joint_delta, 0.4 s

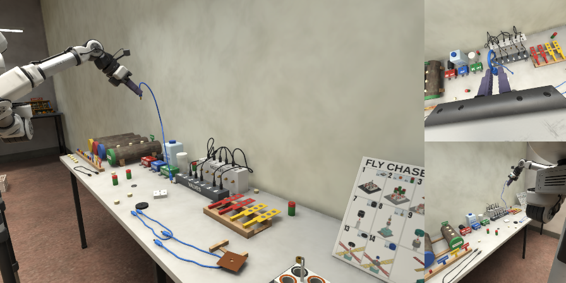R joints 106 109 -59 105 109 -68 13, 660 -307 470, 71 -3 -71, -4 -100 0, 13. Torso joints 617. Base. Camera 194 -1397 504, 59 77 -22, 79 -62 -4

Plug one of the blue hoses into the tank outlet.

R469505576642402433771487 B500500500
